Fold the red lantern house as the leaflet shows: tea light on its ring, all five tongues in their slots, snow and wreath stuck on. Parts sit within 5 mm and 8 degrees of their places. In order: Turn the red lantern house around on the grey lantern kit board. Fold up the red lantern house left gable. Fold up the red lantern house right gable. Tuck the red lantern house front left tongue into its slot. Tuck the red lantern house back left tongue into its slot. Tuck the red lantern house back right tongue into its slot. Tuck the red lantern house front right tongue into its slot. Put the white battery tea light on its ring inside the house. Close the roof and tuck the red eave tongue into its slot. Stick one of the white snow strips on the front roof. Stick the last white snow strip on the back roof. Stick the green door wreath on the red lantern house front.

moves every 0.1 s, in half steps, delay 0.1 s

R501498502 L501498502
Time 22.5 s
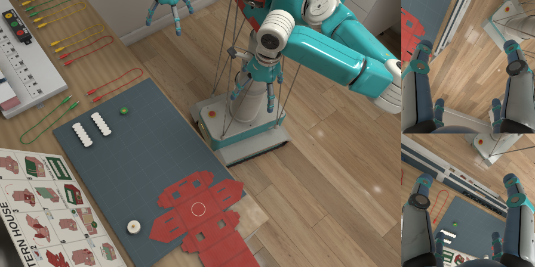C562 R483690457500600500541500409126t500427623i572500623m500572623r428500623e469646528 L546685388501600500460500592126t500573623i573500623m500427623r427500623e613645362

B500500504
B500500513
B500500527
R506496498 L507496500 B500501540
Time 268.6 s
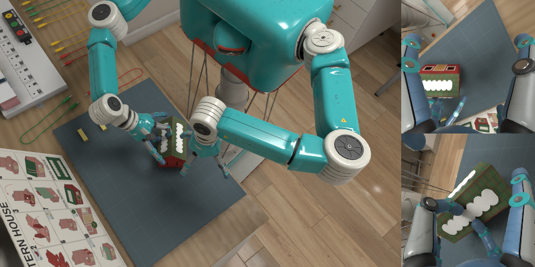C562 R482728369568573500427568499022t500482612i582500619m500517612r418500618e438681441 L511710347500600500572500430126t500584616i584500616m500416616r416500616e579655323

R506502501
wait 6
R501498502
hold
hold
hold
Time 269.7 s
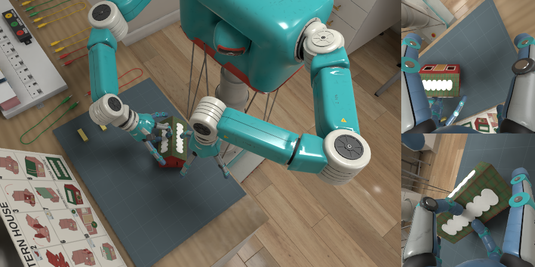C562 R482729369568573500427568499022t500481612i582500619m500517612r418500618e438681441 L511710347500600500572500430126t500584616i584500616m500416616r416500616e579655323

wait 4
Rt500503498m500496498
Rt500501499m500499499
R504500502t500499500m500501500
Rt500497500m500503500
Rt500496500m500504500
Rt500495500i501500499m500506500r499500500
Rt500492501i507500495m500510500r493500496
Rt500493501i510500493m500510501r490500493
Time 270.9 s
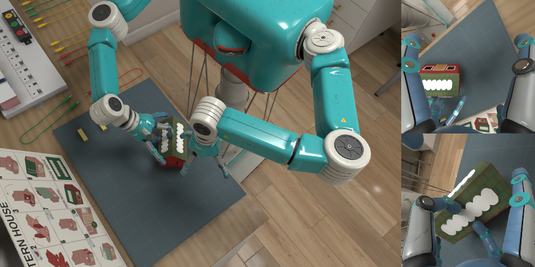C562 R482729369568574500426568499030t500477611i583500619m500520611r417500618e438681441 L511710347500600500572500430126t500584616i584500616m500416616r416500616e579655323

Rt500495500i510500493m500507500r490500493
Rt500499499i508500494m500502500r492500494
Rt500501499i506500495m500499500r494500495
Rt500502500m500498500
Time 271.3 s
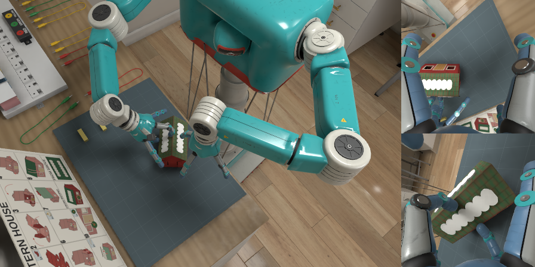C562 R482729369568573500427568499042t500472611i594500610m500528611r405500610e438681441 L511710347500600500572500430126t500584616i584500616m500416616r416500616e579655323

hold
Rt500503499i500500499m500498499r499500500
Rt500504499i496500504m500495498r504500503
Rt500501500i501500500m500499500r500500501
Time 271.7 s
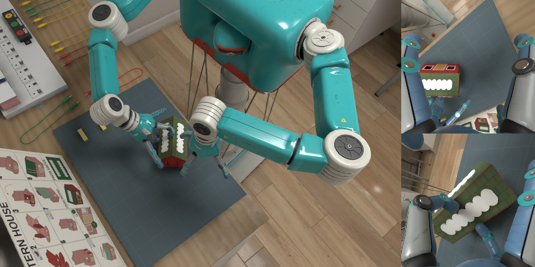C562 R482729369568573500427568499038t500474611i595500609m500526611r403500608e438681441 L511710347500600500572500430126t500584616i584500616m500416616r416500616e579655323

R500496500m500501501
R498496501r498500498
R498494501r497500497
R496490501r497500497
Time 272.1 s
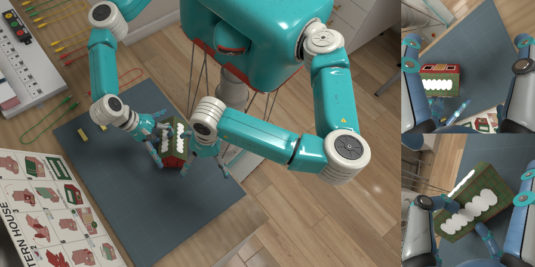C562 R482729369568574500427568499037t500475611i595500610m500525611r407500611e438681441 L511710347500600500572500430126t500584616i584500616m500416616r416500616e579655323

R491484501r498500498
R479476502
R467466505
R453458517499496506500r498500498
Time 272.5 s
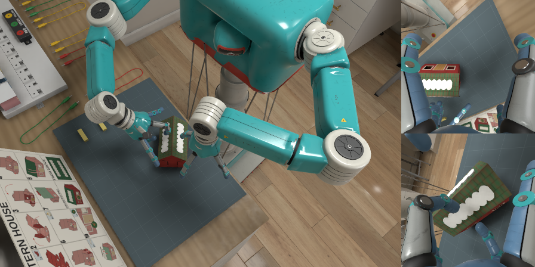C562 R478725369568574500426568499038t500475611i595500610m500526611r408500612e437680441 L511710347500600500572500430126t500584616i584500616m500416616r416500616e579655323

R443460530494486516500
R441476551489474531500r498500498
R441494570487466542500r498500498 L497498507
R442502582486460548500r498500498e448458559 L481498522
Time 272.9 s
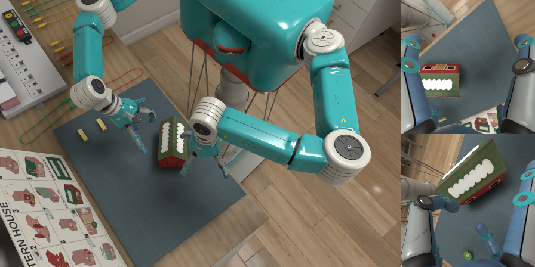C562 R466720377555584504418555485038t500475611i595500610m500526611r409500613e430673446 L511710347500600500572500430126t500584616i584500616m500416616r416500616e579655323

R443508584486460548500e451458564 L461500543498502501500
R442516582486460548500e457464565 L443504562
R442528579485460546500r496500497 L430506573
R448542573487464542500 L428512576
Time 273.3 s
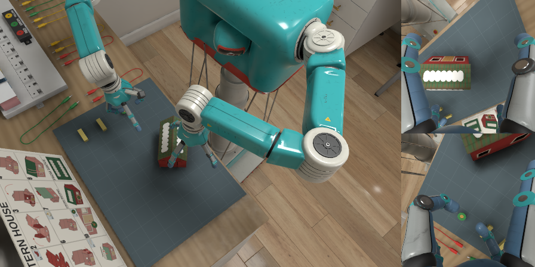C562 R452723394521598505413521455038t500475611i595500610m500526611r410500614e420665459 L501711356500600499571500430126t500584616i584500616m500416616r416500616e569656325

R459554561490470535500 L432522571501500502500
R477558537494482521500r497500497 L452532551
R493552514r497500497 L474534529
R501530502r497500497 L492522513
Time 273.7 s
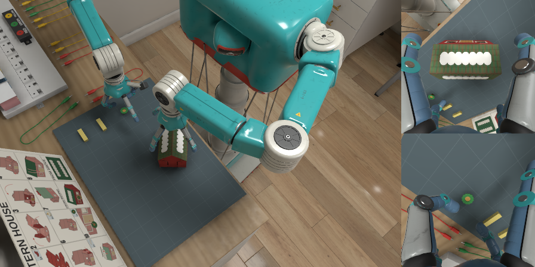C562 R444736405500600500421500439038t500475611i595500610m500526611r407500612e415667470 L488717369500600500571500430126t500584616i584500616m500416616r416500616e550661331

R503508501 L499506506
Rr497500497
Rr497500497 L501496502
R501502502 L500504500
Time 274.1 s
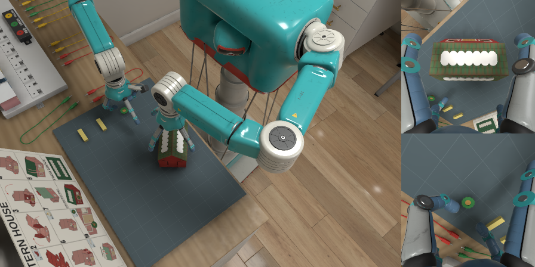C562 R444738405500600500421500439038t500475611i595500610m500526611r407500612e415668470 L488718370499600500571500430126t500584616i584500616m500416616r416500616e549662332

R498520501 L502534499500502500500
R499536503499502503500 L502562499
R499540503 L503568501499502498500
R501534502 L501558502
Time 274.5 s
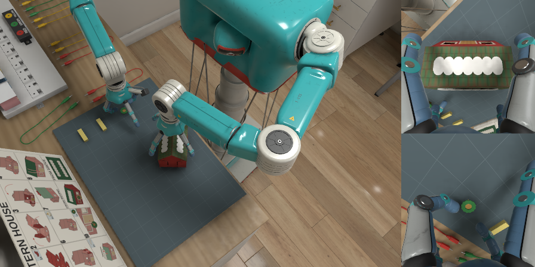C562 R443744405499600500420499440038t500475611i595500610m500526611r408500612e415672470 L488729370500600500570500429126t500584616i584500616m500416616r416500616e549668332

R501526502 L501544502e499520503
R501516502 L501532502
R500506500 L501518502
R501502502 L503508501
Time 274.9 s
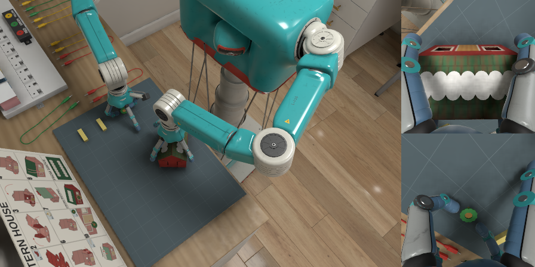C562 R443749405499600500420499440038t500475611i595500610m500526611r408500612e416674469 L488737370500600500570500429126t500584616i584500616m500416616r416500616e549671333

hold
hold
hold
Rt500505500m500495500 Lt500495503i495500503m500505503r503500502
hold
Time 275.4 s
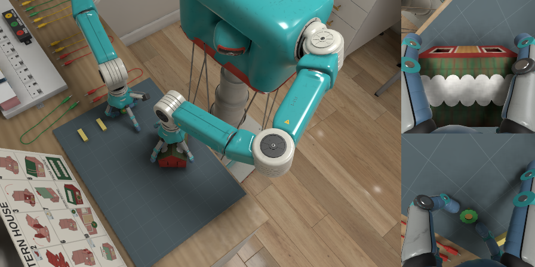C562 R443749405499600500420499440037t500475611i595500610m500526611r408500612e416675469 L488738370500600500570500429126t500584616i584500616m500416616r416500616e549672333

Rm500495500 Lt500496503i495500503m500505503r503500503
Rt500503500m500495500 Lt500497502i496500503m500504503r503500502
Rt500503500m500495500 Lt500497502i496500503m500504503r504500503
Rt500503500m500495500 Lt500497502i496500503m500504503r506500503
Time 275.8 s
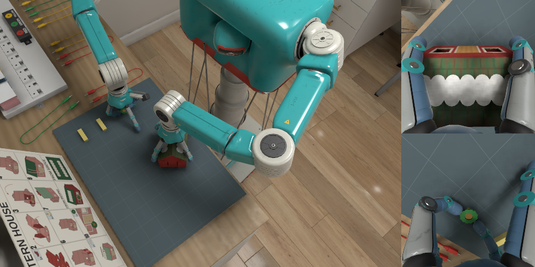C562 R443749405499600500420499440026t500480611i595500610m500520611r408500612e416675469 L488737370500600500570500429126t500578620i579500620m500421620r420500619e549672333

Rt500503500m500495500 Lt500497502i497500502m500500499r505500503
Rt500504500m500500499 Lt500502499i499500500r505500503
R503498501t500499500m500498499 Lt500499500i494500503m500506503r501500501
Rt500501498i500500499m500495497r497500498 Lt500495501i488500504m500512505r507500502
Rt500501498i497500502m500493497r500500499 Li488500505r508500503
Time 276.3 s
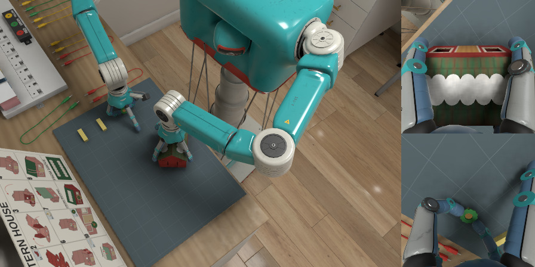C562 R443749405499600500420499440022t500482611i595500610m500518611r407500612e416675469 L488737370500600499570500429126t500576621i576500621m500424621r424500621e549672333

Ri496500503r502500501 Lm500510504
Rt500502499i497500503r504500503 Lt500498501
Ri499500501r505500504
Rr505500504
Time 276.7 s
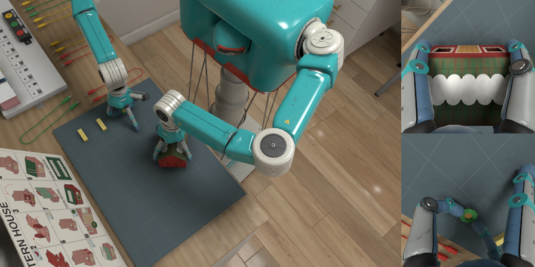C562 R443749405499600500420499440021t500483610i589500615m500517611r409500613e416675469 L488737370500600500570500429126t500574622i573500623m500427622r427500622e549672333

Rr506500504
Lm500506503
hold
Ri499500501r503500502
hold
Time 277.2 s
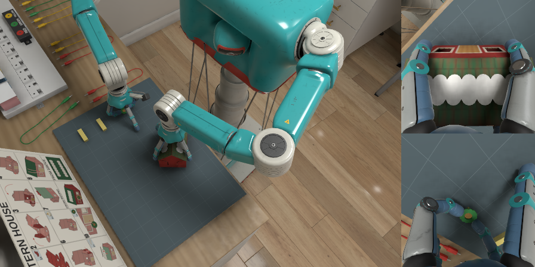C562 R443749405499600500420499440021t500483610i589500615m500517611r417500618e416675469 L488737370500600500570500429126t500574622i573500623m500426622r427500623e549672333

hold
R503494501 L502498499500492500500
R503490501 L501492497500484500500
R501484502 L499486496500472500500
R501476502t500502499i501500499m500497498r499500499 L498476494500460500500t500498501i494500502
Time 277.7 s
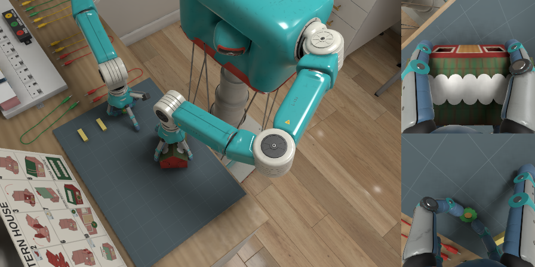C562 R444748405499600500420499440021t500482611i588500615m500516611r418500619e416674469 L488736369500600500575500434126t500574622i572500623m500427623r428500623e549672332

R501468502488494503500r498500498 L498470494500448500500r502500501
R501464502478488507500i502500499r497500498e485474532 L497468492500442500500
R506468501473486510500r497500498 L498470494500448500500
R509472496473486510500 L499474496500456500500r503500501
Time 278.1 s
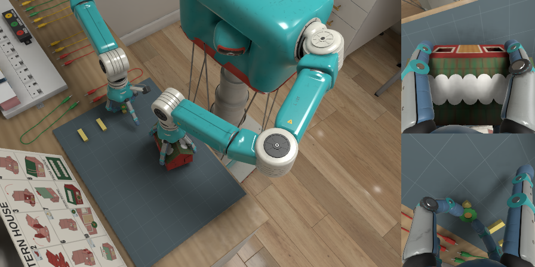C562 R444741405495599486425488435021t500482611i588500615m500516611r416500617e413669474 L487730367500600500596500471126t500573622i572500623m500427623r428500623e550670332

R511476495473484510500 L501480494500462500500m500505502
R511478495473484510500 L499480496500462500500
R514484493473486510500 L499478496500462500500
R516490492473486510500 L499478496500462500500e497482499
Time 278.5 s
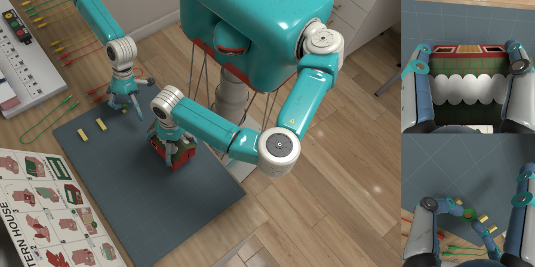C562 R446737403491595469433471432021t500482611i590500614m500516611r415500616e412669478 L487727366500600500600500496126t500573622i572500623m500427623r429500623e550669332

R519492490473484510500 L499480496500460500500t500498501e497482499
R517492489473484510500 L499480496500460500500e502490499
R517492489473486510500 L499478496500462500500
R518492488473486510500 L499480496500462500500
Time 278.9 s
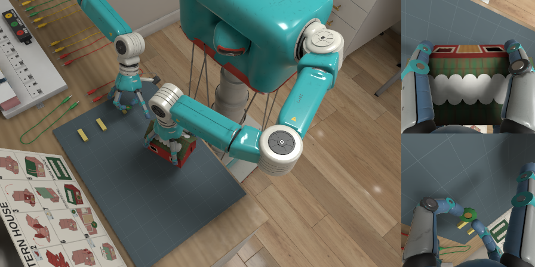C562 R449735400489586450444453432021t500482611i590500614m500516611r415500616e412672482 L486723365500600500597500526126t500573622i572500623m500427623r429500623e550666331

R519494490473484510500 L499482496500462500500
R518492488472484512500 L498482494500460500500
R528490484461478514500 L498478494500452500500
R542486480452472518500 L500476493499444498500
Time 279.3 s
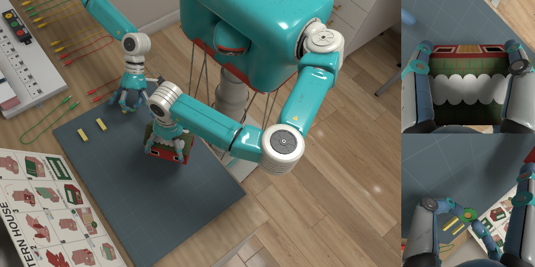C562 R453734396490572432456435438021t500482611i590500614m500516611r415500616e412677486 L486719364500600500585500553126t500573622i572500623m500427623r429500623e550665331

R553480479448470520500e517568525 L500480493499446498500
R563474480447470521500e522572519 L498486494500454500500
R568472479445470522500e528578520 L499492496500466500500
R568472479444470520500e535582520 L502496499500478500500
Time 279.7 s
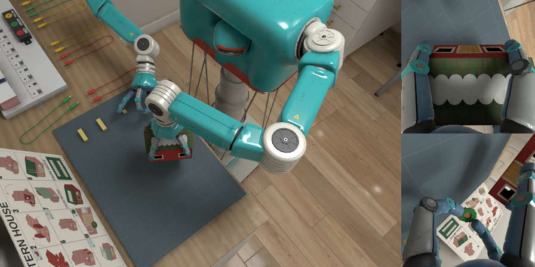C562 R467728391502536407481409464021t500482611i590500614m500516611r415500616e416695492 L485716362501600500558499582126t500573622i572500623m500427623r429500623e550663331

R563472472444470520500
R559476466448472520500i499500500 L501498502
R544484459461478517500t500503498i499500501m500496498
R526492456475486509500i497500502r502500501 Lr502500500
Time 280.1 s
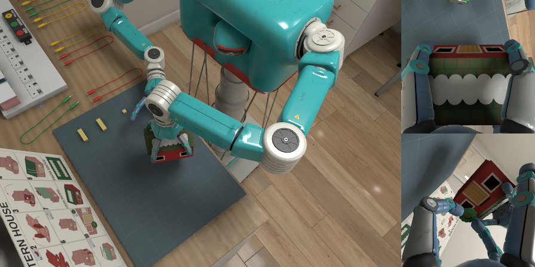C562 R480723383518502402497400497021t500482611i589500614m500516611r415500616e426712493 L485716362501600500554500584126t500573622i572500623m500427623r429500623e550663331

R510496472486494504500t500503499i496500503e519522485
Rt500502499i499500501m500497499r501500501e504504492
R501496502r499500500 Lt500497501r501500501
hold
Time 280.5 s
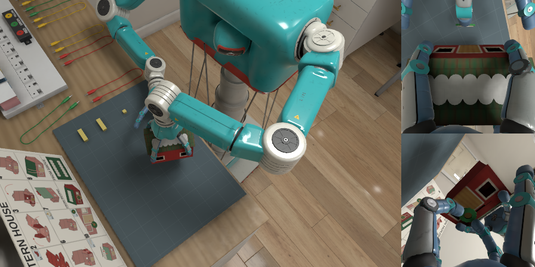C562 R481723380521497402499400503021t500482611i587500616m500516611r416500617e428715491 L485716362501600500555500584126t500573622i571500623m500427623r430500623e550663331

R502498499i503500498r499500499 Lt500498501
R509498489498496501500 Li494500502r502500501
R516498480496494501500 Lr503500501
R515498476
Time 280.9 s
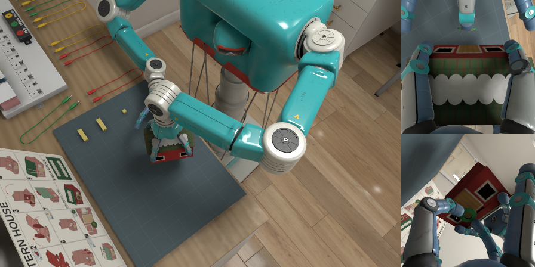C562 R483723378523496403499400504021t500482611i590500614m500516612r415500617e429715490 L485716362501600500555500584126t500573622i571500623m500427623r428500623e550663331

R510498479 Li495500502
R506496484 Lr502500501
R504498488
R503498491
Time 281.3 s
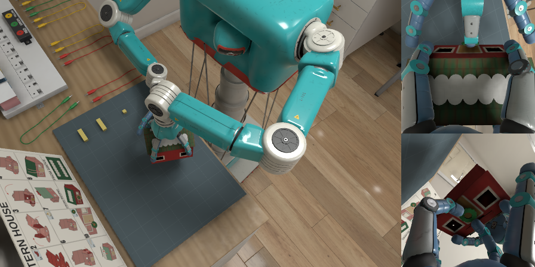C562 R484723373524495403499400505021t500482611i590500614m500516612r414500616e431717485 L485716362501600500555500584126t500573622i571500623m500427623r429500623e550663331

hold
R502496499
R502496499
hold
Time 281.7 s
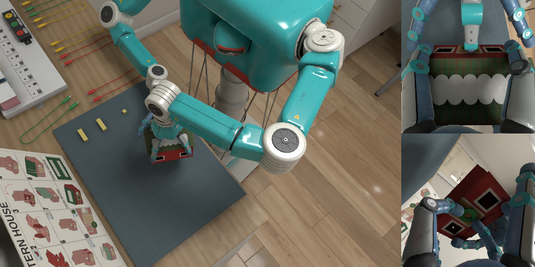C562 R485723373524495403499400505021t500482611i590500614m500516612r414500616e432717484 L485716362501600500555500584126t500573622i571500623m500427623r429500623e550663331

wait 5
R502496499 Lr503500501
hold
R502498499
R502498499 L501498502
hold
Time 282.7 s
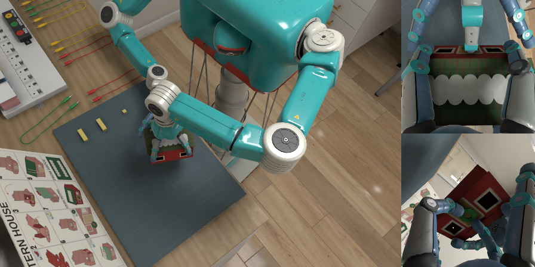C562 R485723372524495403499400505021t500482611i590500614m500516612r414500616e432717484 L485716362501600500555500584126t500572623i571500624m500427623r429500623e550663331

R502496499
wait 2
Li496500501
R502496499
R502496496t500503499m500496498
Ri499500500m500495498r501500501
Ri499500501r502500502
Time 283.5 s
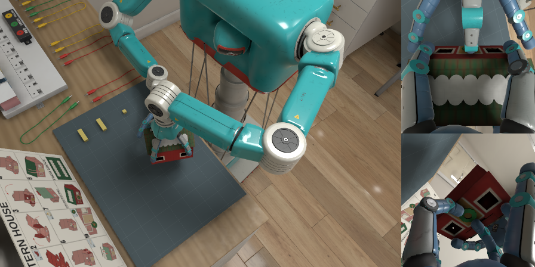C562 R485723372524495403499400505020t500482611i590500614m500516611r414500616e432717484 L485716362501600500555500584126t500572623i570500624m500427623r429500623e551663331

Rr503500502 Lt500501499i495500502m500507502
hold
hold
hold
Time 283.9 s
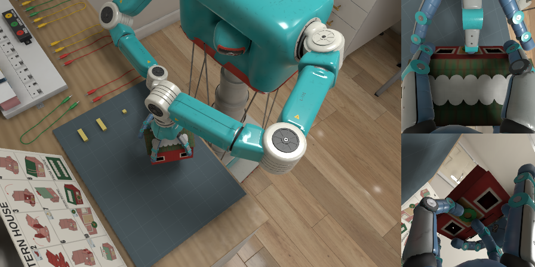C562 R485723372524495403499400505020t500482611i589500615m500516612r418500618e432717483 L485716362501600500555500584126t500573622i569500624m500429623r429500623e551663331

hold
hold
hold
hold
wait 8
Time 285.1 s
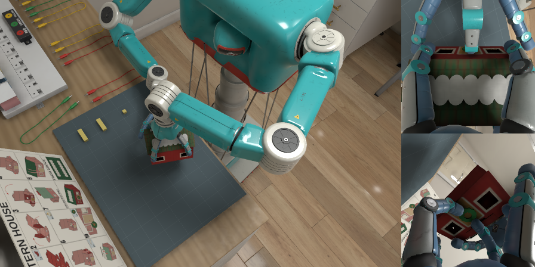C562 R485723372524495403499400505020t500482611i589500615m500516612r418500618e432717483 L485716362501600500555500584126t500573622i569500624m500429623r429500623e551663331

Rt500502499m500498499
Rt500499500m500499500
Rt500498500m500502500
Rt500497500m500503500
R501498502t500496500m500505500 L501498502m500505502
Rt500494501i502500498m500507500r496500498
Rt500494501i505500496r491500494
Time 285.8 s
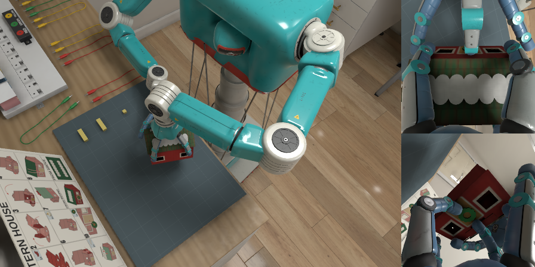C562 R485723372524495403499400505027t500478611i589500615m500519611r417500618e432717483 L485716362501600500555500584126t500573622i569500624m500429623r429500623e550663331

R501498504i504500497r490500493
Rt500497500r491500493
R501498504t500499500i504500497r494500495
R500498507t500502500i504500497r496500497
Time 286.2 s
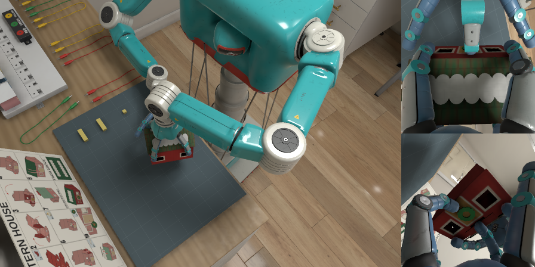C562 R485723372524495403499400505037t500473611i593500612m500524611r406500611e432717484 L485716362501600500555500584126t500573622i569500624m500430624r430500624e550663331

R499498510t500503500
R498498516r499500499
R497498521i502500498
R494498530i501500499
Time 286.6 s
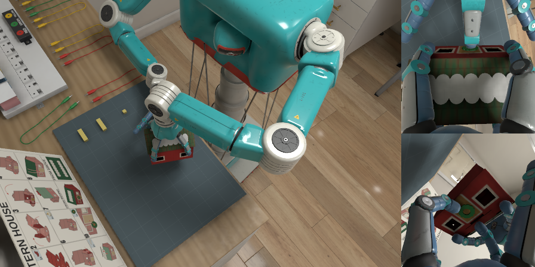C562 R484723375524495403499400505034t500476611i595500609m500524612r405500609e431717486 L485716362501600500555499584126t500573622i569500624m500430624r430500624e550663331

R493498536r497500498
R493498536
R495498529r497500497
Rr499500499
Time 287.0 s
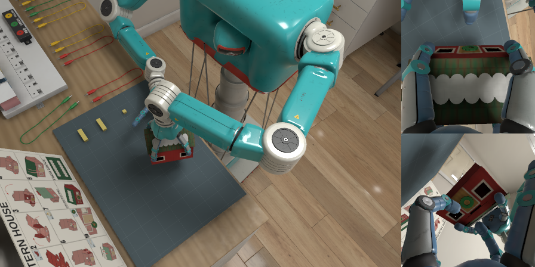C562 R482723381523495403499400505034t500476611i596500609m500524612r404500609e430717493 L485716362501600500555500584126t500573622i569500624m500430624r430500624e550663331

R501498504
hold
hold
hold
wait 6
